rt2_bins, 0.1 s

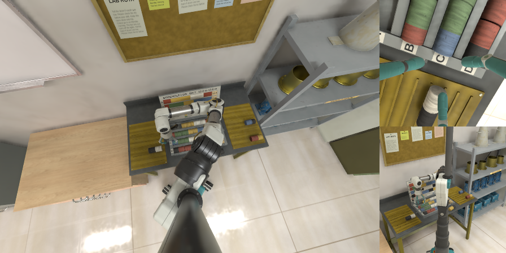R 306 -234 122, -3 2 -100, -59 81 3, 60, tips 0 -36 199, 32 18 200, -32 18 200. Base. Head -57 68. Camera 5 -60 1181, 20 -31 -93, -84 -55 0

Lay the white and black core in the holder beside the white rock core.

0 138 144 123 128 127 133 167 128 128 128 128 128 128 128 128 128 128 128 128 128 128
